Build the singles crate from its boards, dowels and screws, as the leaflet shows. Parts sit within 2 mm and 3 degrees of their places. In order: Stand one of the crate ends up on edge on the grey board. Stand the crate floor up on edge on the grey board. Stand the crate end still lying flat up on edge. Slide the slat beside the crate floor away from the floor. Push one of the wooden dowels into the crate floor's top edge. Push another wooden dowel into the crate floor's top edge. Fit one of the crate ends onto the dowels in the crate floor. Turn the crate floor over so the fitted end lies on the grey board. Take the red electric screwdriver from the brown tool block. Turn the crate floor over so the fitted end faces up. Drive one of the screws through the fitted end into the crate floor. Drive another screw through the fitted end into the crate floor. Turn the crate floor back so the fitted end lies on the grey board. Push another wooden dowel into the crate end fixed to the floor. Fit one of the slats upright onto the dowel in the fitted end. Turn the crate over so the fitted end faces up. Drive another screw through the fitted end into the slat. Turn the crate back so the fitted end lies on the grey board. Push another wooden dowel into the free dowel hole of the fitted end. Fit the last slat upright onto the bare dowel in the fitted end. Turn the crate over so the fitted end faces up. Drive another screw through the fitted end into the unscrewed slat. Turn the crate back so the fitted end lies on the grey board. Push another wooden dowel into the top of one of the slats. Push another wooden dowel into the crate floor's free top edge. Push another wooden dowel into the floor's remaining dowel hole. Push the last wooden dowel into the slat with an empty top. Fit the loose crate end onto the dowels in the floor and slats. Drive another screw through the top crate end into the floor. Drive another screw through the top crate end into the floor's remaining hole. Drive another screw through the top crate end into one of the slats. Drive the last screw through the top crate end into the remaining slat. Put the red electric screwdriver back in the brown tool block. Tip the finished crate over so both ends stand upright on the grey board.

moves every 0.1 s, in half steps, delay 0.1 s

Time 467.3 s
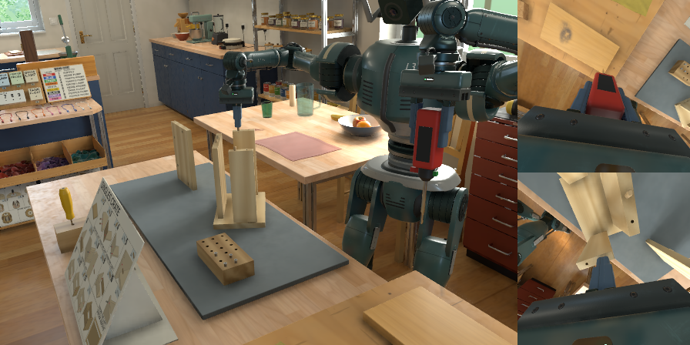C522 R475611636498600499401498513000e526564691 L572571451493599488428504569042e646536472

R500508502
R500506502
hold
hold
hold
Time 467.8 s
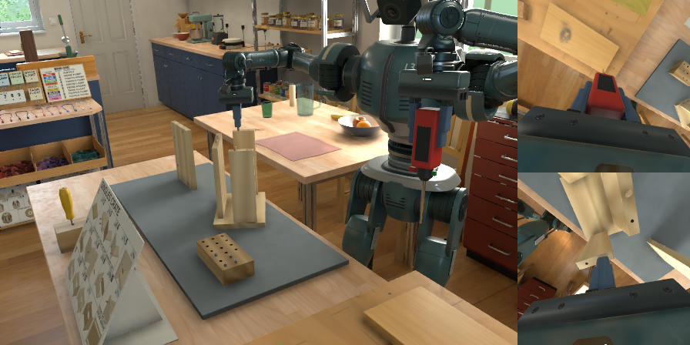C522 R475611636500600499401500513000e526564691 L571571451493599488428504569042e646536472

R500506500
hold
hold
R498500500
R500494500
R500482502498502500500
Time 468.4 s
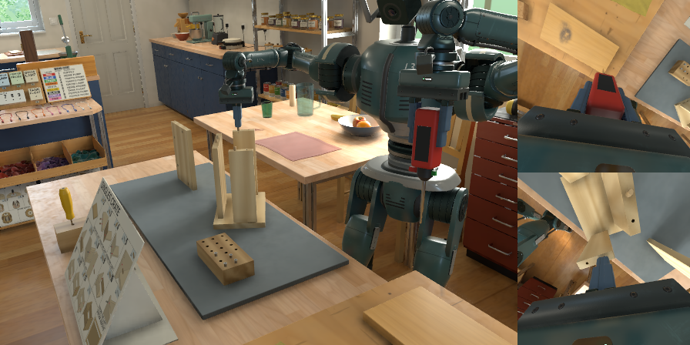C522 R475611636500600499401500513000e526564691 L571571451493599488428504569042e646536472

R500472502496504501500
R501470504492506503500e508512503
R501474504492506503500
R501486504
R500496502
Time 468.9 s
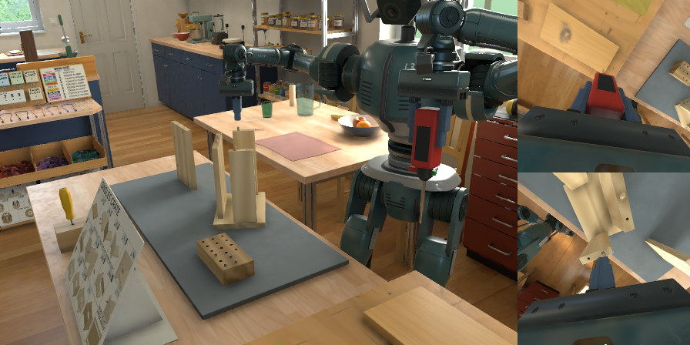C522 R475605637498600495401499516000e528566692 L571571451493599488428504569042e646536472

hold
hold
B500499500
B498495503
B495487509
B491478514
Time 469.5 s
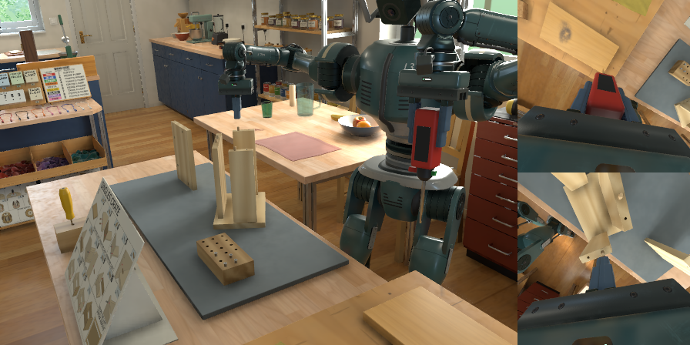C522 R474604637498600495401499516000e527566693 L571571452493599488427504569042e646536473

B489472518
B489470519
B489471519
B490475517
B493482513
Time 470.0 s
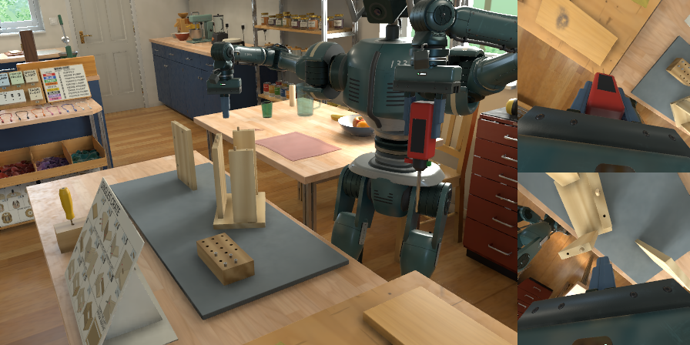C522 R463604643499600495400499509000e511566702 L573571465494599487423504563042e646536492

B497491506
B498495503
R502498498500500500500 B496492506
B491483512
B487475517
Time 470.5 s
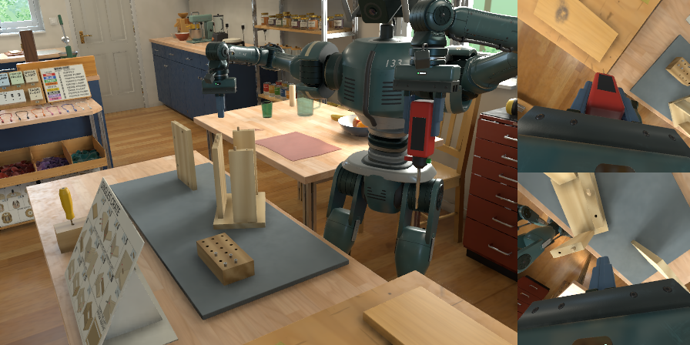C522 R460604644499600495400499507000e507566704 L574572468494599487421503561042e646536496

B485471520
B486471520
B487474517
B490480513
B494489508
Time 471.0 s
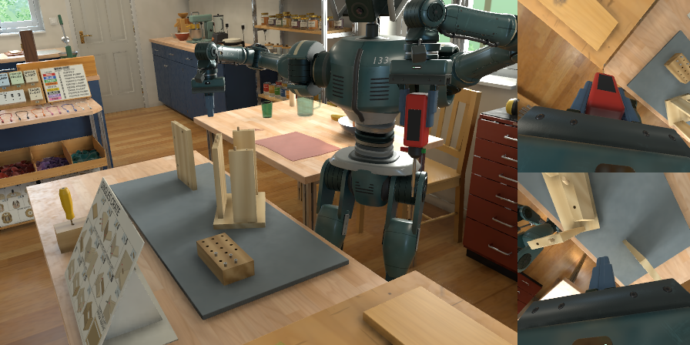C522 R449604650499600494400499500000e492566713 L575571483496599486417504556042e646536516

R502500498
hold
hold
hold
hold
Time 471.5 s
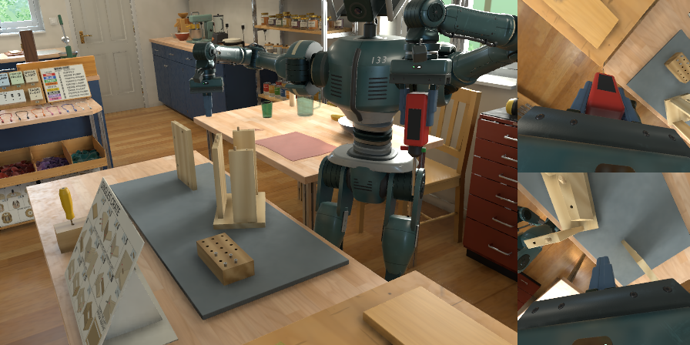C522 R449604649499600494400499499000e491566713 L576571483495599487417504555042e646536517

hold
hold
R486502516502492502540
R470506534502484502540
R452512553504474503539
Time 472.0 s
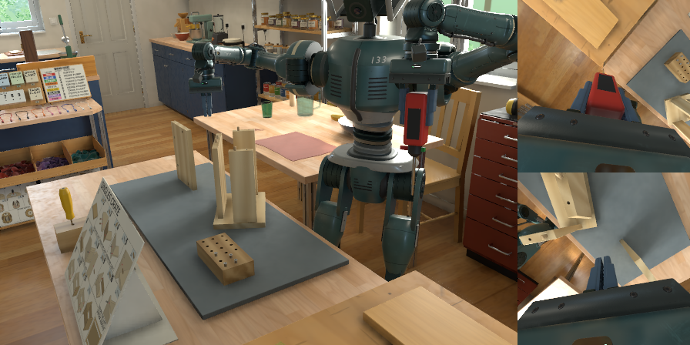C522 R447604652499600495400499495008e491566713 L576571484496599487417504555042e646536517

R442516564504468503500e506502503
R437520571506466503500e502504502
R435522573504466501500e498502498
R435524573504470499500e494498497
R435524573504476499500e485498492
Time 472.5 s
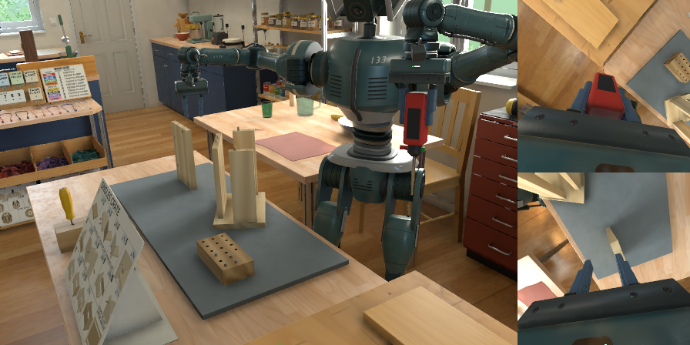C522 R430610671499600498406498465042e492566714 L576571484496599487417504555042e646536517

R437522571504480499500e483496490
R438522569502482500500e476500487
R449518557502488498500
R463512539502492500500
R481506521
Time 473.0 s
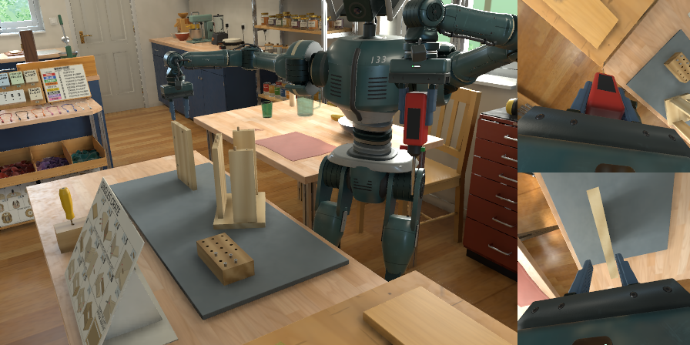C522 R417615687501600500412500453042e488565711 L576571484496599486417504555042e646536517

hold
R500500500500500500500
hold
R500502500
R498506498
R494514497
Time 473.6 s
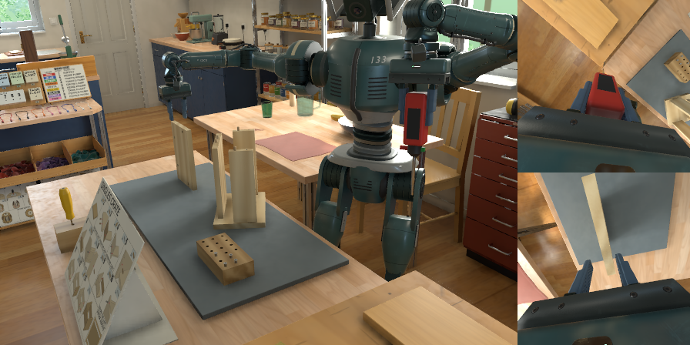C522 R415616688500600500412500452042e487565710 L576571484496599487417504555042e646536517

R493526495
R494538497
R496552499
R498562498e498514498 Le500502500
R500564500e496516497
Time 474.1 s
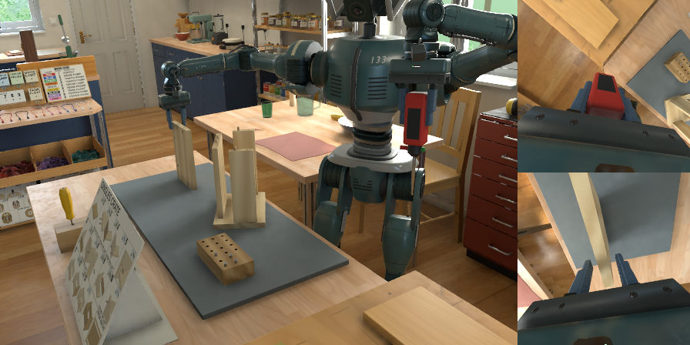C522 R414627687500600500412500452042e485567709 L576571484495599486417504555042e646536517

R500560500e500514498
R502546502e498506498
R500528500
R500514500
R500504500
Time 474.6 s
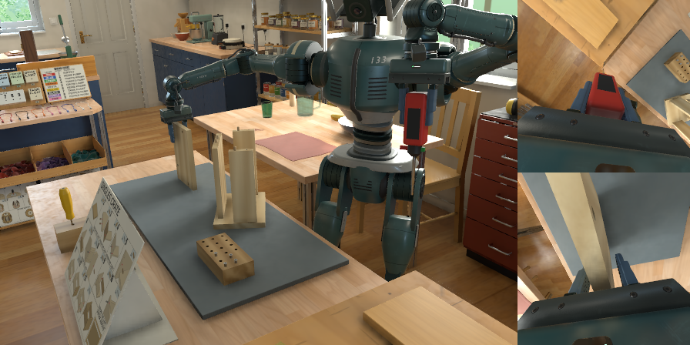C522 R414637687500600500412500452042e484568709 L576571484496599487417504555042e646536517

hold
R500500502500500500460
R500500502500500500460
R500500500500500500462
hold
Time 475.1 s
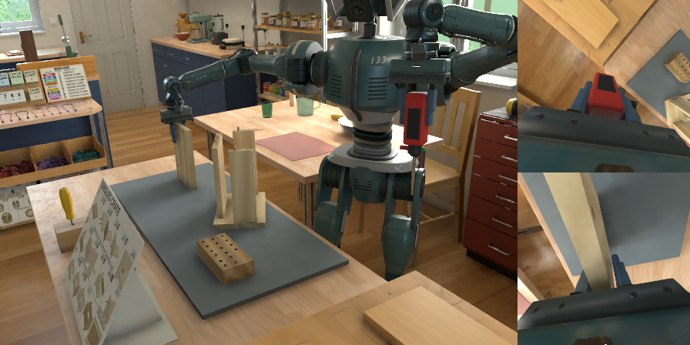C522 R414638687500600500412500452025e484568709 L576571484496599487417504555042e646536517

hold
hold
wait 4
R502500500
hold
hold
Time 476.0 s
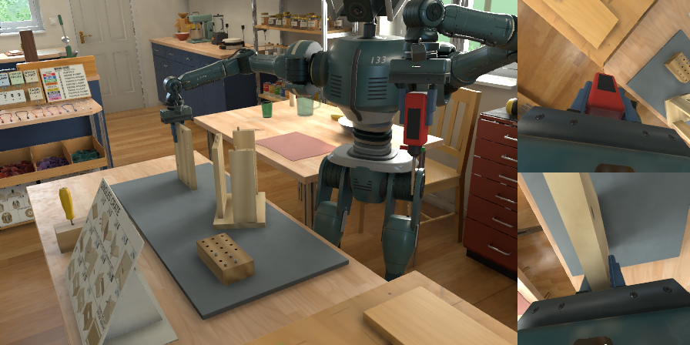C522 R414638687500600500412500452018e484568709 L576571484496599487417504555042e646536517

hold
R500494500 L497498504
R500486500 L493498507
R500472500 L491498509500502500500
R502462498 L491498511
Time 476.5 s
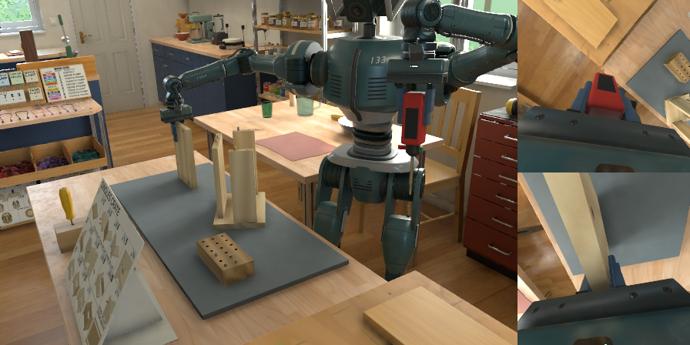C522 R414636687500600501412501452018e484568709 L575571485496599486417504555042e646536517

R504452498494506499500 L488500514502502500500
R507446495490512499500 L484500516
R515434490483526496500e518502512 L482500518
R524424481475538495500e520510514 L482498520500502500500
R525418477471546492500 L481498523502504500500
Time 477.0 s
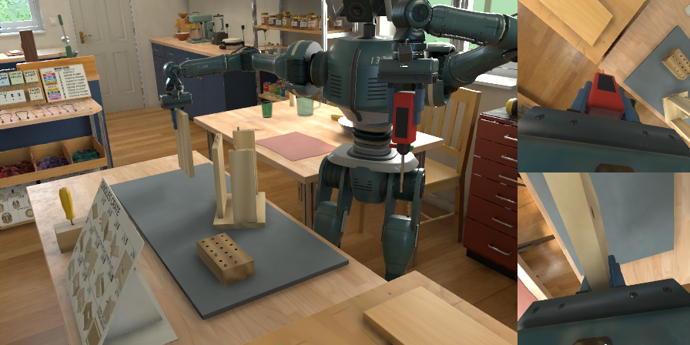C522 R416622685501600492407498464018e487567711 L571572489496599487418504557042e644535517

R527420474470548488500 L479500523
R525422475470548484500 L477500523502502498500
R525424473469546480500 L477498523500502498500
R525428475471546476500 L477498523500504500500
R523432475474546473500e507482505 L477500523502504500500e492498501
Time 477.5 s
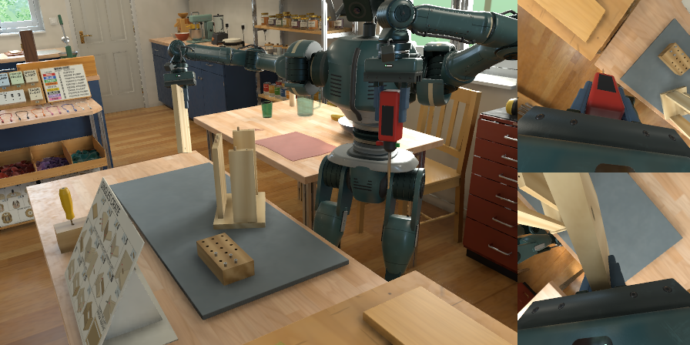C522 R423602678505593464401508506018e492567713 L565572495497599488419504559042e639534516

R521434473476544471500e506476503 L477500525e482492502
R520438471476542467500e504468501 L477500525502502500500
R518442471475542465500e504472501 L477500523
R518444471479542462500 L477500523502504500500
R516448470481538460500 L479500523
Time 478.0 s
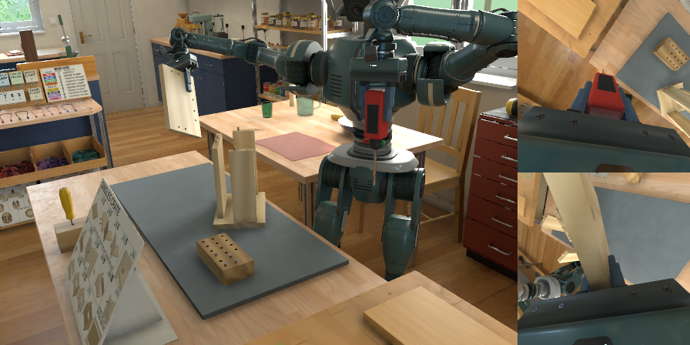C522 R428586671512580442418541539018e493561714 L559572501497599490421503561042e634532516

R516452470480536456500 L479498523
R514456470482534454500 L479500525502502500500
R514458472484532454500 L477500525502504498500
R514462470486530451500 L477500523
R512466470488530451500 L477498523500502500500
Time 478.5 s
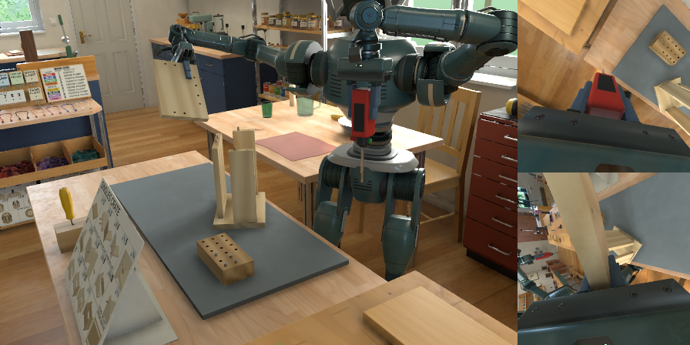C522 R432574663521563425457575551018e493558713 L552573507498600492422503563042e629531517

R512470470491528449500 L479498523502504500500
R512472470491526447500 L479500525502504500500
R510476468491522447500 L477500523
R508480471493522446500e498498498 L477500523502502500500
R508484471495520446500e498498498 L477500523502504500500
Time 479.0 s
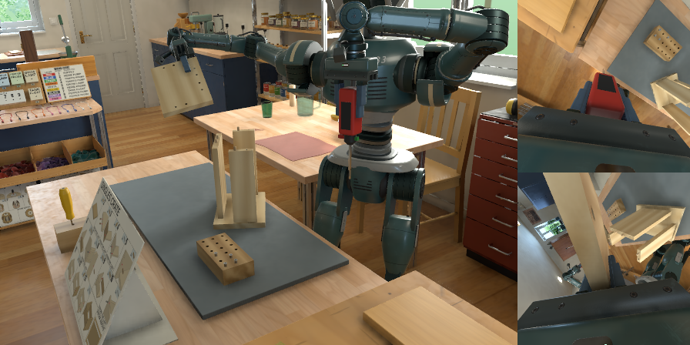C522 R435567655529545415510587549018e492555713 L546573514498600493424503565042e623530517

R508484471497516448500e496496497 L479500523
R506490481498510468500 L488498514
L497498504
hold
R502496502498500500500
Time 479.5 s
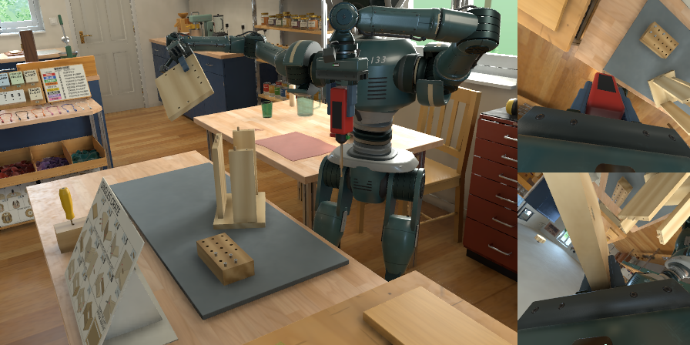C522 R436565650532535412540579546018e492554712 L543573517498600493425503566042e619530518

hold
R500498500496500501500
hold
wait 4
L500498498
hold
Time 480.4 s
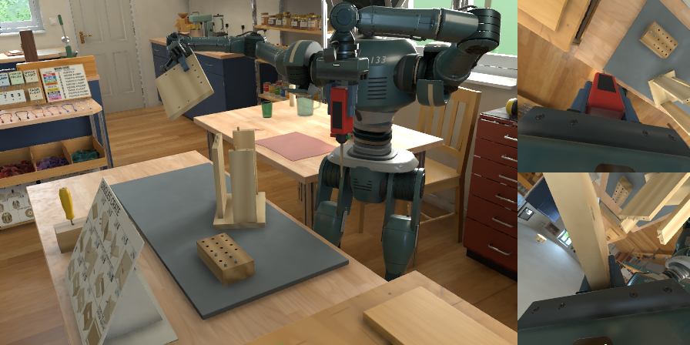C522 R436565650532534412540580545018e492554712 L543574517498600493425503566042e619530518

hold
hold
R505496489497506476500 L491500511500502500500
R507494475498510452500 L482500520502502500500
R506496469500512441500 L477500525502502498500
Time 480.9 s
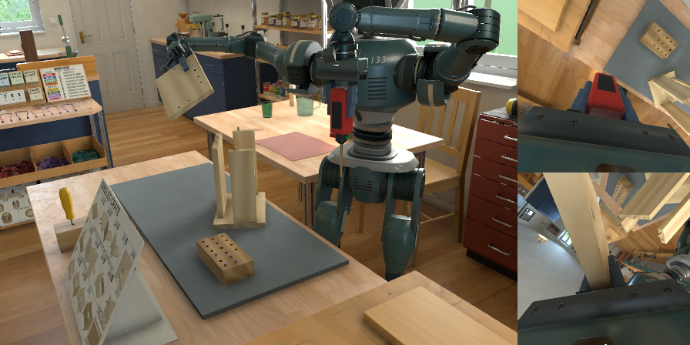C522 R436565649533532411546577544018e492554712 L542574518498600493425503566042e618530518

R506500469503512443500 L477498523502504498500
R508504471503510443500 L477498523
R508504471503510443500 L477498525500502502500
R506508471505508443500 L477500525502502502500
R508512471507508443500 L479500523502504500500
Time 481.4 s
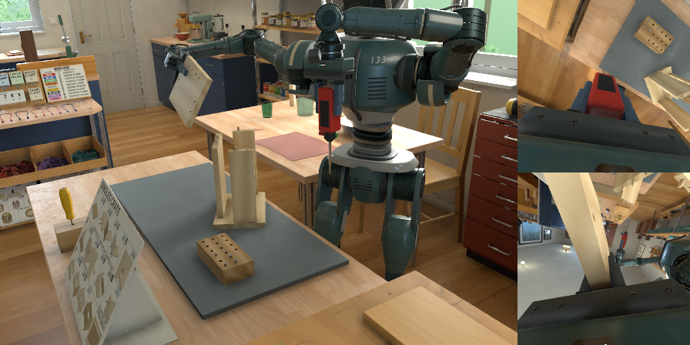C522 R438566641536515408582541539018e490551711 L536574524498600495427502568042e611529520

R508516471506506441500 L479500523
R510518470506506441500 L479500525502502500500
R511522472507506443500 L477500525502504500500e476492513
R513524472509506442500 L477500523
R513526474509504442500 L477498523500502500500
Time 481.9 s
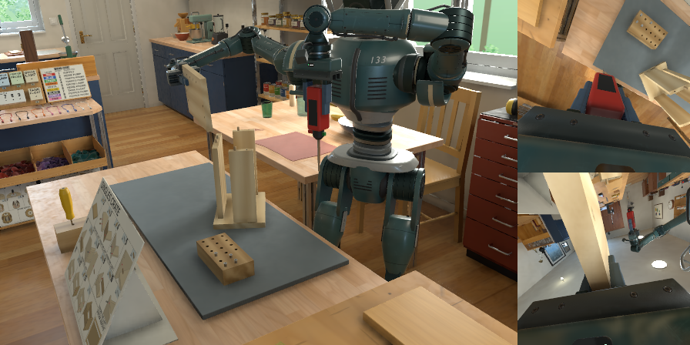C522 R440571633535502406593490535018e488548709 L530575530499600497429501570042e604528522

R515530474511504442500 L477498523502502500500
R519532475511504442500e496496497 L479500523502504500500
R521534477511506442500 L479500523
R523536479511508442500 L477498525500502500500
R528538480511508442500 L477500525502502500500
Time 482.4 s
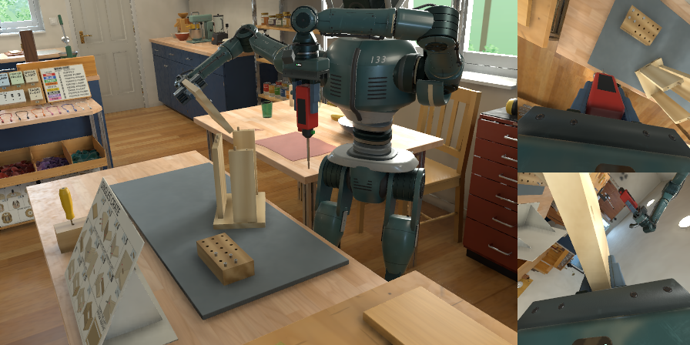C522 R444579626529494405576440527018e486546707 L523575536499600498431501572042e598528525

R534540483511510442500 L477500523502502500500
R539540487511510442500 L479500523502504500500
R545540492513512444500 L481498523
R550540496513516446500 L481498521
R557538501511518448500 L482498518500502500500
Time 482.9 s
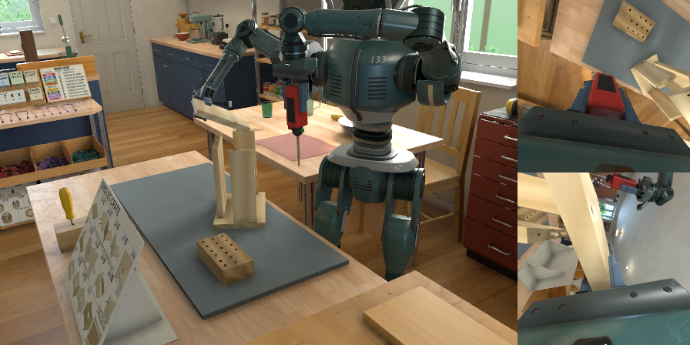C522 R452591621515493401536408512018e488542706 L517575543500600499432501574042e591528528

R559538504510518452500e523480505 L484500518502502500500
R547540504508514465500e513494506 L488500516502502500500
R531540504503508479500 L489498511
R516534502501502490500 L489498509
R506526501 L491498509
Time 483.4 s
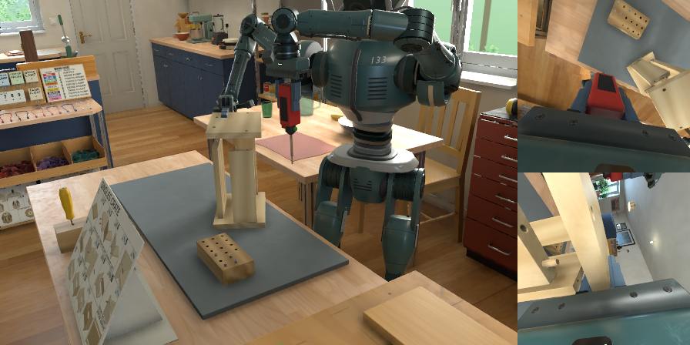C522 R465602622498500400502400500018e491538707 L513576547500600500434500575042e586529531

R502514500 L497498506500502500500
L500498502
hold
hold
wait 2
R500496500
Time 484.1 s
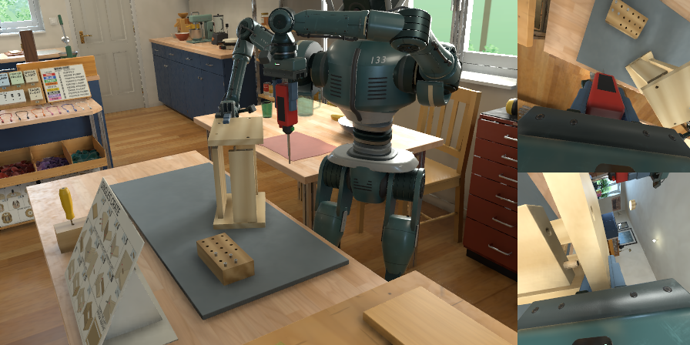C522 R465606622498501400501400499018e489541706 L512576548500600500434500575042e585529532

hold
R500496502498502498500
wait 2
R498502498496498499500
R496506497
R496508499496500499500
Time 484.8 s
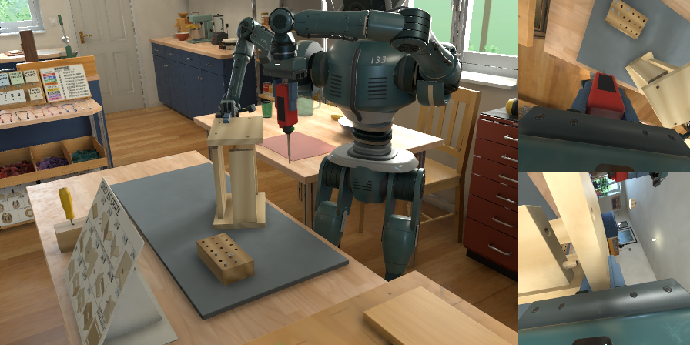C522 R465606622498500400501400500018e488541706 L512576548500600500434500575042e585529532

R496508499
R498508498
R500508500
R500508500
R500506500
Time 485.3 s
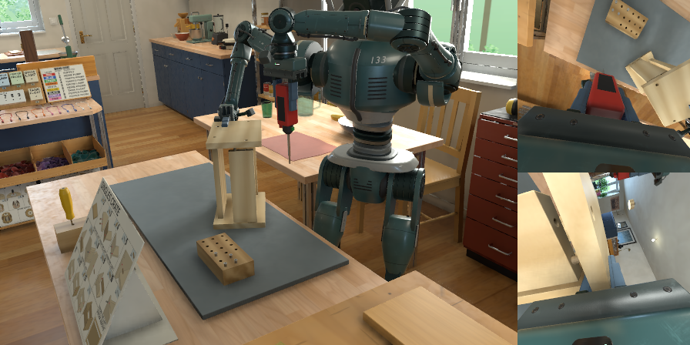C522 R464609622498499400500400501018e486543706 L512576548500600500434500575042e585529532

R500508502
R500510502
hold
hold
R500510500
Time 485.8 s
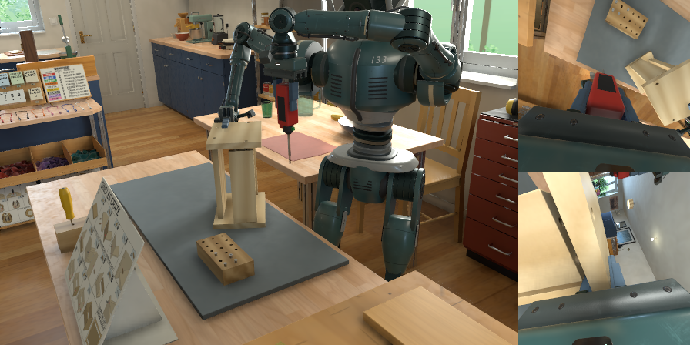C522 R464610622498498400500400501018e485544705 L512576548500600500434500575042e585529532

R500516500502500500500
R500524500504500499500
R500528502506500499500
R500530502508500499500
R500534502510500501500
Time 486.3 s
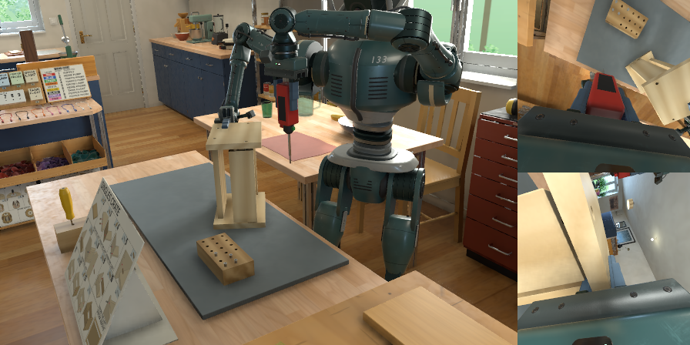C522 R464610622497498400500400502018e484545705 L513576548500600500434500575042e585529532

R500536502512500500500
R500536502514500500500
R500538502516500500500
R500538502518500500500
R500540502520500501500
R500542502522500501500
R500542502524500501500
hold
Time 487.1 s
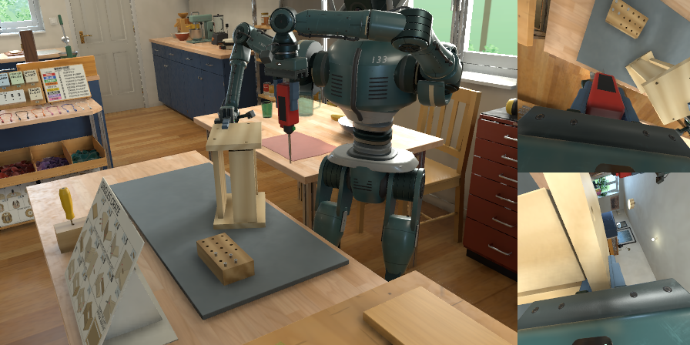C522 R464611622497499400501400501018e484545705 L513576548500600500434500575042e585529532

R500544502
R500544502526500501500
R500542502528500500500
hold
hold
R500542502522500501500
R500540502518500500500
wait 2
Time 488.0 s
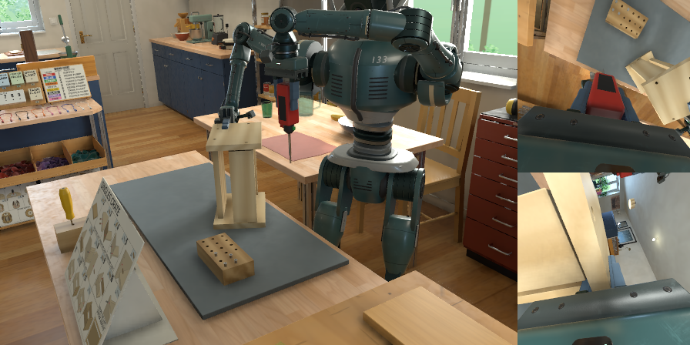C522 R464611622497499400501400501018e484545705 L513576548500600500434500575042e585529532

hold
R500540502522500501500
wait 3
R500530502518500500500
R500522502514500500500
R500514502510500499500
R500504502504500499500
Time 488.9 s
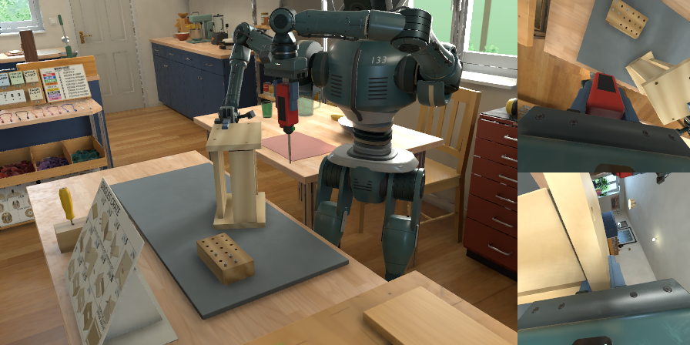C522 R464611622497499400501400501018e484545705 L512576548500600500434500575042e585529532

R500498500502500498500
R500494500500500500518
R500492500
hold
hold
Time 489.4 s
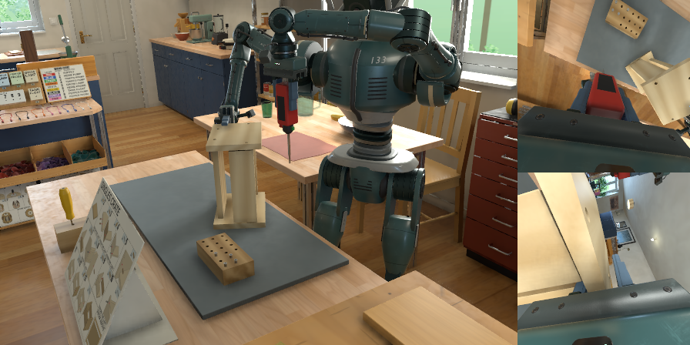C522 R464610622497499400501400501036e485544705 L512576548500600500434500575042e585529532

hold
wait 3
R500504500
hold
hold
hold
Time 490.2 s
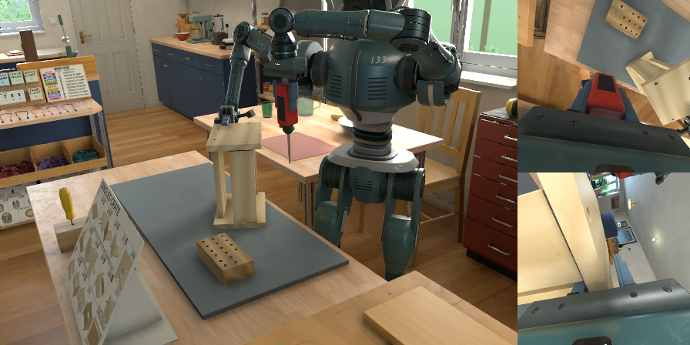C522 R464610622497499400500400501036e485544705 L512576548500600500434500575042e585529532

R501500520
R502502544
R501502566
R502502578
R502500574500498500500e515490506
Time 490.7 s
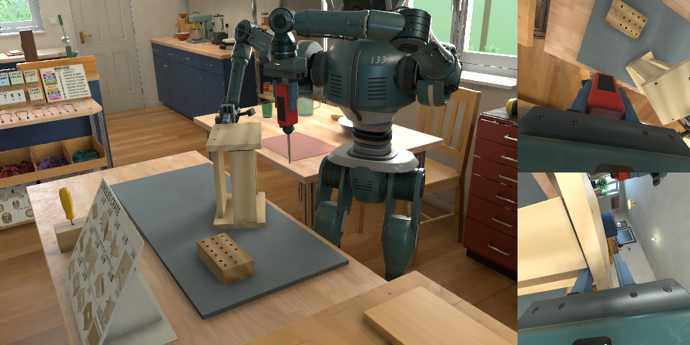C522 R464610630497499400500400500036e487542705 L512576548500600500434500575042e585529532

R502500564501496504464
R500498546506488513500
R500494534509478525500
R501490524511468537500
R503488520512460547500
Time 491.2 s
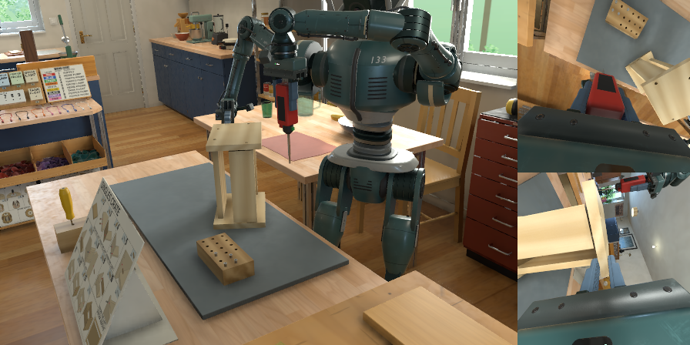C522 R465610645506504400510401497013e489538706 L512576548500600500434500575042e585529532

R502486518507456552500
R502486518503454552500
R504484516497454551500
R506484513490454550500e505508507
R507484511486454548500
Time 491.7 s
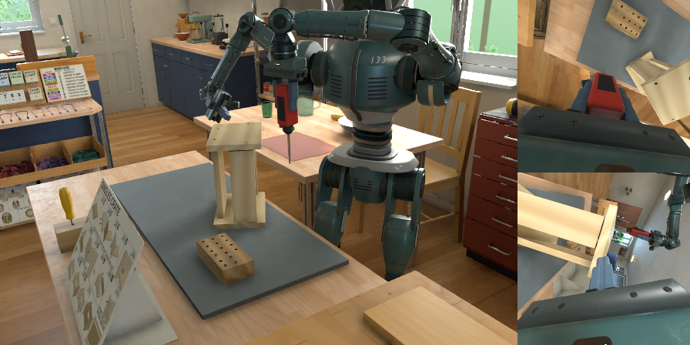C522 R466605650541521411557418508000e490536705 L512576548500600500434500575042e585529532

R507484511482456549500
R507484509478456547500
R507482507476456546500
R509484505473456544500
R510484503471456544500
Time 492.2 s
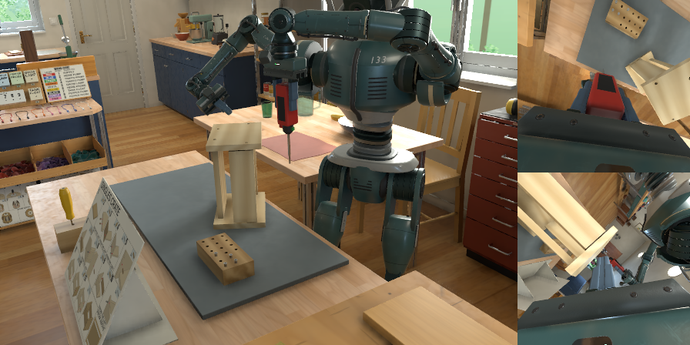C522 R467601653562529427575450543000e490539707 L512576548500600500434500575042e585529532

R508484501469456542500
R508484501467456541500e504524512
R510486499465456541500
R510488497463458539500
R508488497463458539500
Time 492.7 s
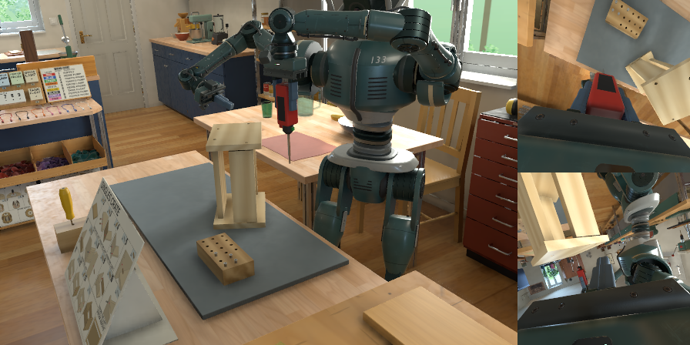C522 R470597653575538445560496580000e491544709 L512576548500600500434500575042e585529532

R507488495462458537500
R507490493462458537500
R507492493460456537500e501530508
R507494493460456537500e501532508
R507494491462456537500
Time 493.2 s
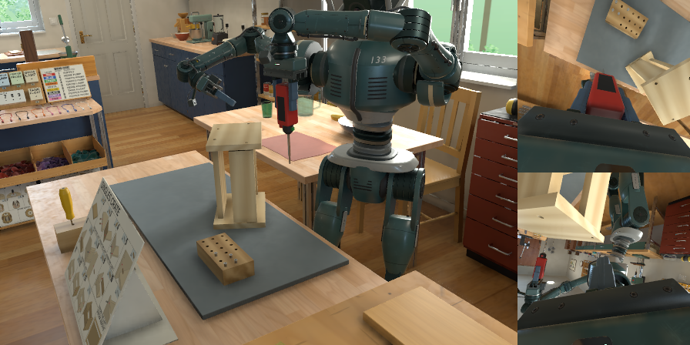C522 R472595651578549461519541589000e491550711 L512576548500600500434500575042e585529532

R507494489462456537500
R506496487462456537500
R504500485464456537500e500506502
R504502485467456539500e500502500
R504502483469454538500
